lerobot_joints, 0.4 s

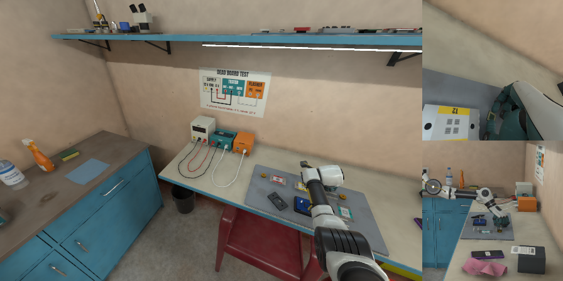R joints 46 20 38 -10 -55 40, 613 -505 3, 0 0 -100, 68 -74 0, 5, tips 17 32 107, 18 61 108, 6 43 74, -10 40 66, -21 39 60. Torso joints 412. Base. Camera 84 -1 653, 82 4 -57, 4 -100 0
{"j1.pos": 46.2, "j2.pos": 19.7, "j3.pos": 37.9, "j4.pos": -9.5, "j5.pos": -54.9, "j6.pos": 40.2, "grip.pos": 5, "thumb_x.pos": 17.5, "thumb_y.pos": 32.1, "thumb_z.pos": 106.8, "index_x.pos": 18.4, "index_y.pos": 60.9, "index_z.pos": 108.1, "middle_x.pos": 6.1, "middle_y.pos": 43.4, "middle_z.pos": 74.4, "ring_x.pos": -10.1, "ring_y.pos": 40.2, "ring_z.pos": 66.4, "little_x.pos": -21.5, "little_y.pos": 39.3, "little_z.pos": 59.8, "t1.pos": 412.1, "forward.pos": 0.0, "left.pos": 0.0, "turn_left.pos": 0.0}

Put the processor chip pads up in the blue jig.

{"j1.pos": 46.2, "j2.pos": 19.6, "j3.pos": 37.7, "j4.pos": -9.5, "j5.pos": -55.0, "j6.pos": 40.2, "grip.pos": 0, "thumb_x.pos": 17.4, "thumb_y.pos": 35.6, "thumb_z.pos": 105.1, "index_x.pos": 18.3, "index_y.pos": 56.9, "index_z.pos": 106.2, "middle_x.pos": 6.1, "middle_y.pos": 43.5, "middle_z.pos": 69.1, "ring_x.pos": -10.1, "ring_y.pos": 40.1, "ring_z.pos": 61.2, "little_x.pos": -21.0, "little_y.pos": 39.4, "little_z.pos": 55.0, "t1.pos": 412.0, "forward.pos": 0.0, "left.pos": 0.1, "turn_left.pos": 0.0}
